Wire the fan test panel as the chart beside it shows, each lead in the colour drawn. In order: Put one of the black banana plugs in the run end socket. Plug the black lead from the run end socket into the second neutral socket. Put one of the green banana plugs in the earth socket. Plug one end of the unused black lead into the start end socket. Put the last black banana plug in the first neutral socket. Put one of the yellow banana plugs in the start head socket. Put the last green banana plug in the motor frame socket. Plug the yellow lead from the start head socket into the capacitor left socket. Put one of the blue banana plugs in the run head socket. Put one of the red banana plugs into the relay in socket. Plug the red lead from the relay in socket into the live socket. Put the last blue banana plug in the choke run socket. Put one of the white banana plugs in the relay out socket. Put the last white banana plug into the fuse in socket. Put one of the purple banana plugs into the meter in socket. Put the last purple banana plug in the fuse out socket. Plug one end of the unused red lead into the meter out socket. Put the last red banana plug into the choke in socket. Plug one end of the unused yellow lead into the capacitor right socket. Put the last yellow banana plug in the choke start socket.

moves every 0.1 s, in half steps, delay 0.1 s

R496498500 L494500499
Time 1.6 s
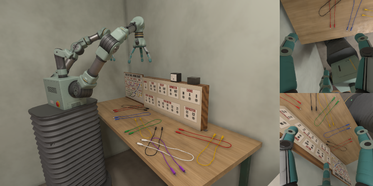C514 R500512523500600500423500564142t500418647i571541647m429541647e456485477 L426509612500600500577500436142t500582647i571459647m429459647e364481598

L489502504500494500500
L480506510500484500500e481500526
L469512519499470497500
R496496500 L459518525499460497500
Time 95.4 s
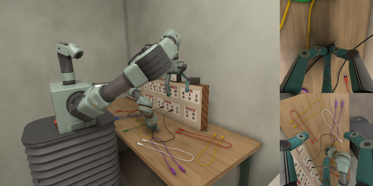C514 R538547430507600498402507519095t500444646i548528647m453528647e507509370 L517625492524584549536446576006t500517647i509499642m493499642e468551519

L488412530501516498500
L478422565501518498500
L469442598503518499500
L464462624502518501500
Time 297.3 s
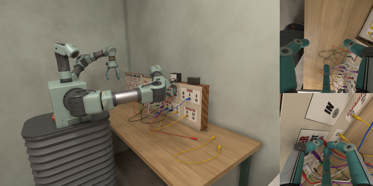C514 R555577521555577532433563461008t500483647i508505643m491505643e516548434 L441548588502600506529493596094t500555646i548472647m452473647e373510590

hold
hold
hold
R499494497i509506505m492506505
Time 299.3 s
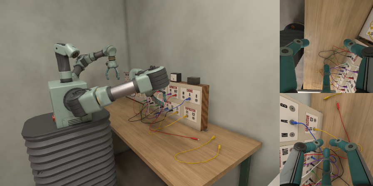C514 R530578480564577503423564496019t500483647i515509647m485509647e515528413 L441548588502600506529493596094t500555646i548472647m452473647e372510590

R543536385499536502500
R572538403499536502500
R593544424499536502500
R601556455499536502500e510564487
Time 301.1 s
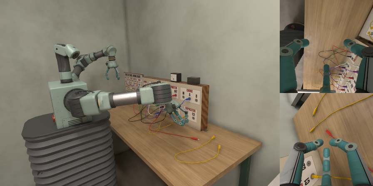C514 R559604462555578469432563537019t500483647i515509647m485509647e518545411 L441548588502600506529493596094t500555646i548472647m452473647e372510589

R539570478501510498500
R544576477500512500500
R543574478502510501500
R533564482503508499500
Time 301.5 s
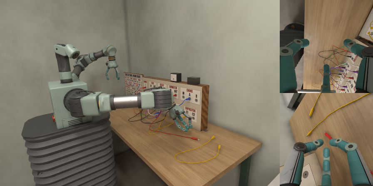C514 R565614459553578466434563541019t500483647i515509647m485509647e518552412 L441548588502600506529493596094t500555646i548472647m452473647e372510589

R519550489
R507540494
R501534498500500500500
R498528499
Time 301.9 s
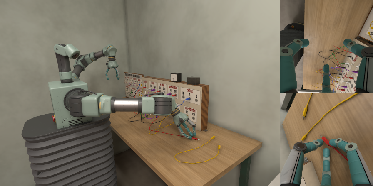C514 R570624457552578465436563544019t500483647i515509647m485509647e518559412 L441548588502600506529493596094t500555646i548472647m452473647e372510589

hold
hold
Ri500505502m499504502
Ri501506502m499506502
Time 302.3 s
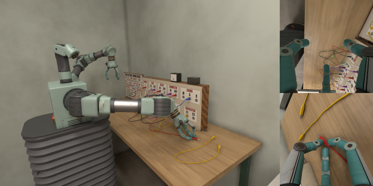C514 R569626457553578465436563544016t500483647i515504645m486505645e518561413 L440548588502600506529493596094t500555646i548472647m452473647e372510589

Ri501507502
Ri488498498m511497498
Ri480493488m519492488
Ri483494489m517493489
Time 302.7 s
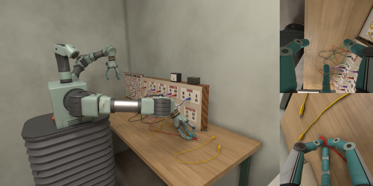C514 R569627457553578465436563543009t500483647i510502644m491502644e518561413 L440548588502600506529493596094t500555646i548472647m452473647e372510589

Ri490499493m511499493
R497500496i490501495
Ri490501496m510501495
Ri491501496
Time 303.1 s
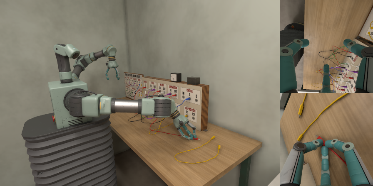C514 R570628457553578465436563543007t500482647i508500642m492500642e518561413 L441548588502600506529493596094t500555646i548472647m452473647e372510589

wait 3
R496488498
R495476497500498500500
R488458492500492500500
R478442485500484500500
R458430472500474500500
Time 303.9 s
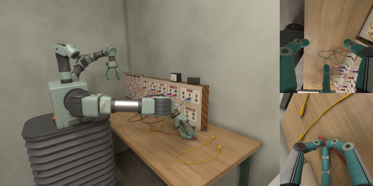C514 R569625457553578466435563543006t500483646i508501642m492501642e518560412 L441548588502600506529493596094t500555646i548472647m452473647e372510589

R439422460502468501500
R419416455501464503500
R406410460501462503500
R399402479499462502500
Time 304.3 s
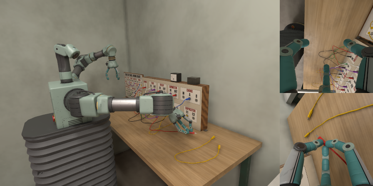C514 R561613452557578475429562532006t500483646i508501642m492501642e517553398 L441548588502600506529493596094t500555646i548472647m452473647e372510589

R398398501499462502500
R404396526499462502500
R413396545499462502500
R433398568499462502500
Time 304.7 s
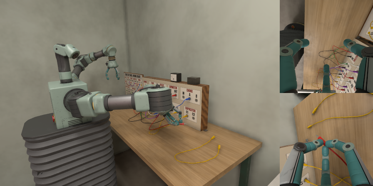C514 R545597451561578489423562515006t500483646i508501642m492501642e513543388 L441548588502600506529493596094t500555646i548472647m452473647e372510589

R455404587500462500500
R484414605499462502500
R508424614499462502500
R530434620499462502500
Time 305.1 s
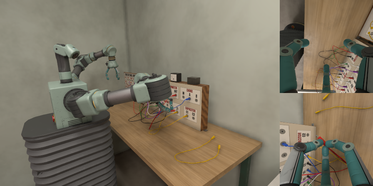C514 R537582465562579502421562498006t500483646i508501642m492501642e514534395 L441548588502600506529493596094t500555646i548472647m452473647e372510589

R545446621500462500500
R559460618502462501500
R569476612502462501500
R572500591502460501500
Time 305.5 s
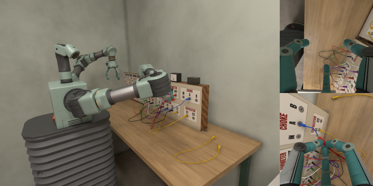C514 R543573485559580514423561481006t500483646i508501642m492501642e516534407 L441548588502600506529493596094t500555646i548472647m452473647e372510589

R568520567501462498500
R556530542501464498500
R544528525501470498500
R526518510
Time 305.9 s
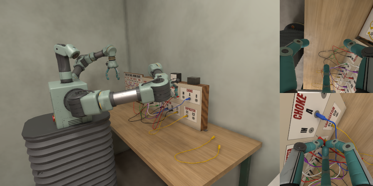C514 R554574499554580526428560465006t500483646i508501642m492501642e518543415 L441548588502600506529493596094t500555646i548472647m452473647e372510589

R512508503501490498500
hold
hold
R499498497
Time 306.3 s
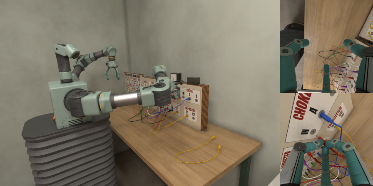C514 R557577501552580531432560459006t500483646i508501642m492501642e518546415 L441548588502600506529493596094t500555646i548472647m452473647e372510589

hold
R503500499504502497500
R508502502505504494500
R511502505506506492500
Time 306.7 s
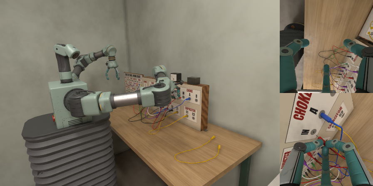C514 R558577501553579531432561459006t500483646i508501642m492501642e518547415 L441548588502600506529493596094t500555646i548472647m452473647e372510589

R513500506505504494500
R513498506
R513498506
R513498506
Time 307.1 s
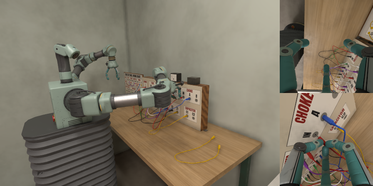C514 R560577502556577532433564462006t500483646i508501642m492501642e518548415 L441548588502600506529493596094t500555646i548472647m452473647e372510589

R514496507
R514494507
R516492508
R520492509
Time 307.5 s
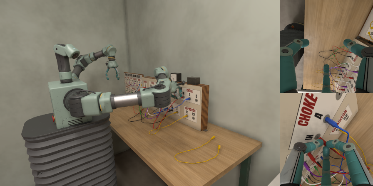C514 R562577503555577532433564462007t500483647i509503643m493504642e518549417 L441548588502600506529493596094t500555646i548472647m452473647e372510589

R520492509
R521492508
R521494508i490494494m509493494
R521496508i490492494
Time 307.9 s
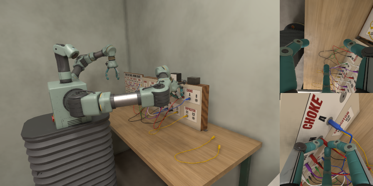C514 R564576504555577532433564462011t500483647i509507643m493508643e518548419 L440547588502600506529493596094t500555646i548472647m452473647e372510589

Ri490493494m509492494
Ri491494495m510493494
hold
hold
R502500496
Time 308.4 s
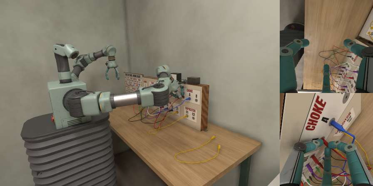C514 R565576505555577532433564462012t500483647i508508643m492509643e518548420 L440548588502600506529493596094t500555646i548472647m452473647e373510589

R494502493
R492502494
hold
hold
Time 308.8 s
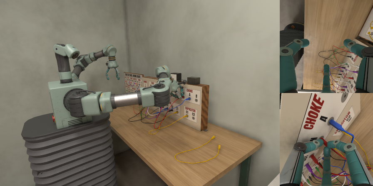C514 R565577505555577532433564462009t500483647i509505643m492506643e518548419 L441548588502600506529493596094t500555646i548472647m452473647e373510589

hold
hold
R499496497
Ri508506505m491505505
R499494497i509507505m490506505
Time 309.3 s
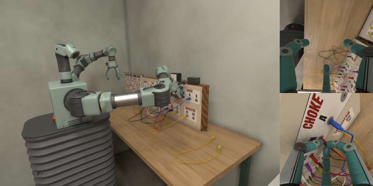C514 R564577505556577532433564462008t500483647i509504643m492505643e518548419 L441548588502600506529493596094t500555646i548472647m452473647e372510589

R497494496i510507505m489506505
R494492495i504503501m495502502
R485484489i499499500m500499500
R476476484i498498499m502499499
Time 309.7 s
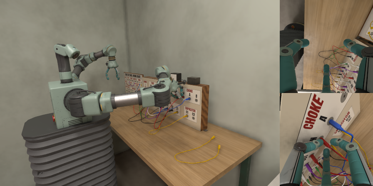C514 R564576505556577532433564462023t500483647i517510648m482510648e518548418 L441548588502600506529493596094t500555646i548472647m452473647e372510589

R463466476m503499499
R449458467i499499499
R434458458
R420464449
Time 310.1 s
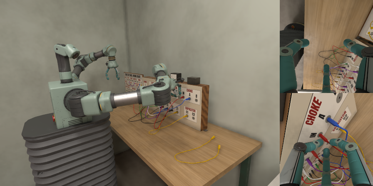C514 R559572501556576532433565463019t500483647i516509647m485509647e518545415 L441548588502600506529493596094t500555646i548472647m452473647e372510589

R408478441
R403490439
R406500441
R416506447
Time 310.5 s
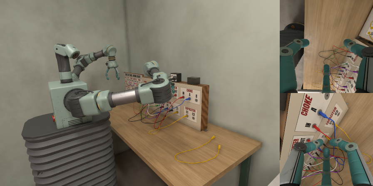C514 R545567493556576533434565463019t500483647i515508646m485509647e517540406 L441548588502600506529493596094t500555646i548472647m452473647e372510589

R432506457
R445504466
R462502478
hold
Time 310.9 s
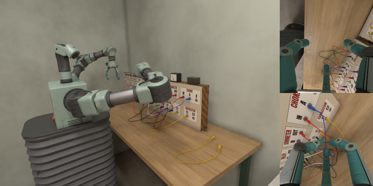C514 R533569486556576532434565463019t500483647i515508646m485509647e515537399 L441548588502600506529493596094t500555646i548472647m452473647e372510589

hold
hold
hold
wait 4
B500496500
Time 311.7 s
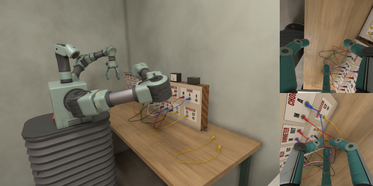C514 R531569484556577532433564463019t500483647i515508646m485509647e515536398 L441548588502600506529493596094t500555646i548472647m452473647e372510589

B501484499
R500498496 B502471499
R506500487 B502465498
B501470498
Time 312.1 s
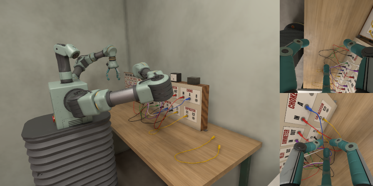C514 R533568481556576532434564462019t500483647i515508646m485509647e518536393 L443548585503600505529494596094t500555646i548472647m452473647e376510584

B501484499
hold
hold
hold
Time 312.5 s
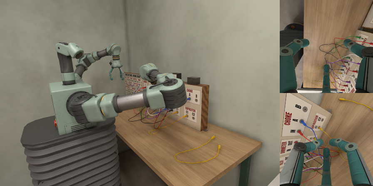C514 R541569469555577533433564463018t500483647i515508646m485509647e523536386 L451547573502600507530493595094t500555646i548472647m452473647e381510577

hold
hold
hold
hold
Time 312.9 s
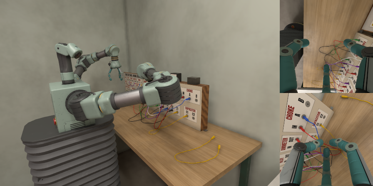C514 R539569473556577532433564463018t500483647i515508646m485509647e522536386 L449548577502600506529494595094t500555646i548472647m452473647e381510578

hold
hold
hold
hold
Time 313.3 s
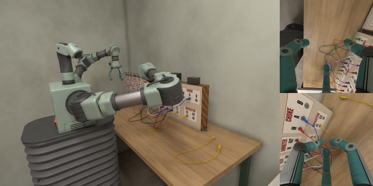C514 R539569472556577532433564463018t500483647i515508646m485509647e523536386 L449548576502600506529493595094t500555646i548472647m452473647e381510578

hold
R508510479500498500500
R516522461500496500500
R525538437500494500500
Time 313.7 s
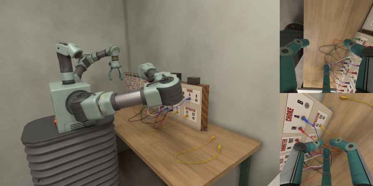C514 R539569472556577532433564463018t500483647i515508646m485509647e523536386 L449548576502600506529493595094t500555646i548472647m452473647e381510578

R533548420500492500500
R541558404500492500500
R545566395500490500500
R548570392500490500500
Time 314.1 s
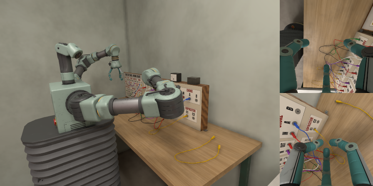C514 R544577460554577534435564460018t500483647i515508646m485509647e520545372 L449548576502600506529493595094t500555646i548472647m452473647e381510578

R551570391500492500500
R557572398500492500500
R563576408498492499500
R577580430498490499500
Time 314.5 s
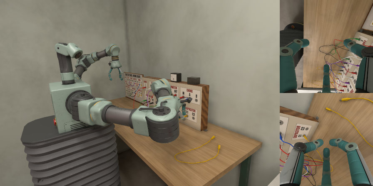C514 R553589443552577537436564457018t500483647i515508646m485509647e510555353 L449548576502600506529493595094t500555646i548472647m452473647e381510578

R589582456498490499500
R601580488500490500500
R605574516500492500500
R607568539501492498500
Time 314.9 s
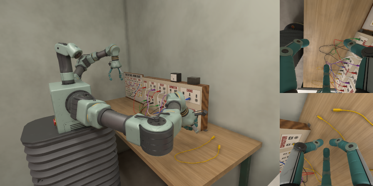C514 R567602434549578539438563453018t500483647i515508646m485509647e507560348 L449548576502600506529493595094t500555646i548472647m452473647e381510578

R603562553499492497500
R594554555499490497500
R580544551498490499500
R562534542
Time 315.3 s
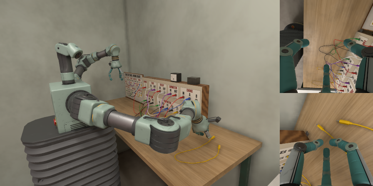C514 R584614441548578541441563450018t500483647i515508646m485509647e514566360 L450548576502600506529493595094t500555646i548472647m452473647e381510578

R545524532500494500500
R525512518
R512504508
hold
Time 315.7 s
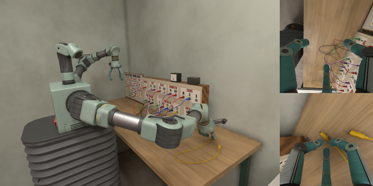C514 R593619447546578543443563447018t500483647i515508646m485509647e518569370 L450548576502600506529493595094t500555646i548472647m452473647e381510578

hold
hold
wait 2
R508508515498506499500e510500527
R518518528498512499500
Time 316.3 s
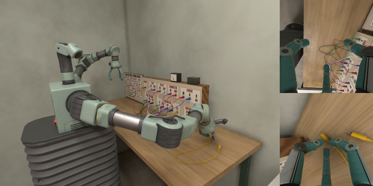C514 R594619448546578543443563447018t500483647i515508646m485509647e518570371 L449548576502600506529493595094t500555646i548472647m452473647e381510578

R518528528499512497500
R509532518
R502534505
R498530499
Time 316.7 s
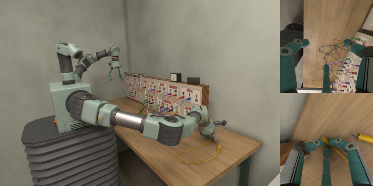C514 R597624452549578540441563450018t500483647i515508646m485509647e520571376 L450548576502600506529493595094t500555646i548472647m452473647e381510578

R498520499
Rm499502501
R498512499499500502500i500503501
R500512500i500504502m499505502
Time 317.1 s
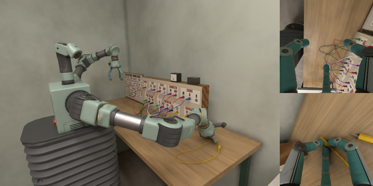C514 R597626451549577540441564451016t500483647i515505645m486505645e520573377 L449547576502600506529493595094t500555646i548472647m452473647e381510578

Ri501505502
Ri501506503m498507503
Ri482493489m518493489
Ri481492488m519492488
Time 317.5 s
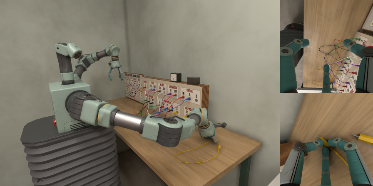C514 R597626452549577540440564451014t500483647i513505645m487505645e520573377 L449548576502600506529493595094t500555646i548472647m452473647e381510578

R498508499i485493490m515493490
Ri489499495m511499495
hold
Ri490500495m510500495
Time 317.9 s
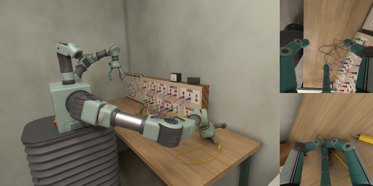C514 R597628452549578540440563450007t500482647i508500642m492500642e520573377 L450548576502600506529493595094t500555646i548472647m452473647e381510578

Ri490500495m510500495
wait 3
R496488498
R495476497
R486460491500502500500
R473448483
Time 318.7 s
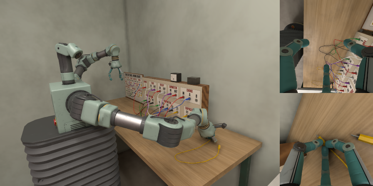C514 R597627451549578540440563450007t500482647i508501642m492501642e520573377 L450548576502600506529493595094t500555646i548472647m452473647e381510578

R448442469500504500500
R426440456499504502500
R405442444499504502500
R391442436499506502500
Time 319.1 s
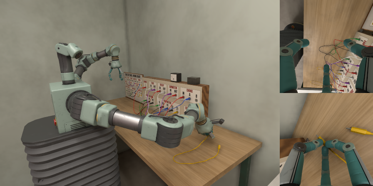C514 R590618447549578539439563451007t500482647i508501642m492501642e518568369 L449548576502600506529493595094t500555646i548472647m452473647e381510578

R382442436
R375444441499506502500
R370446457
R367450477499506502500
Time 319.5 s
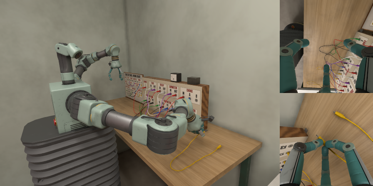C514 R572609437550578537438563453007t500482647i508501642m492501642e510563353 L449548576502600506529493595094t500555646i548472647m452473647e381510578

R368458513
R376466548499506502500
R395480583e550494572
R420492610498506504500e572502611
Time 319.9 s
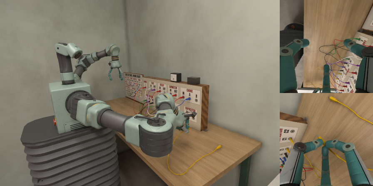C514 R551602437551578535436562455007t500482647i508501642m492501642e506559348 L449547576502600506529493595094t500555646i548472647m452473647e381510578

R451504627e577508638
R480512632499506502500
R513516614
R536516588500506500500
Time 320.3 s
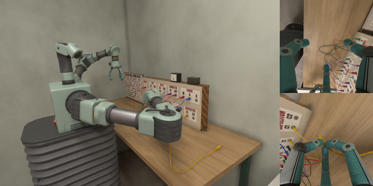C514 R541603456551579533434561456007t500482647i508501642m492501642e518560367 L450548576502600506529493595094t500555646i548472647m452473647e381510578

R543514558
R540510537499504502500
R526504519
R514500509500502500500
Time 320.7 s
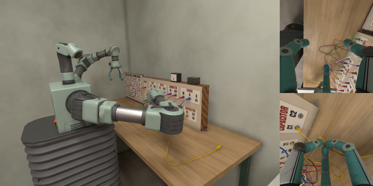C514 R548606469551580531432560458007t500482647i508501642m492501642e522562380 L449548576502600506529493595094t500555646i548472647m452473647e381510578

R504498502
hold
hold
R516502508501500498500
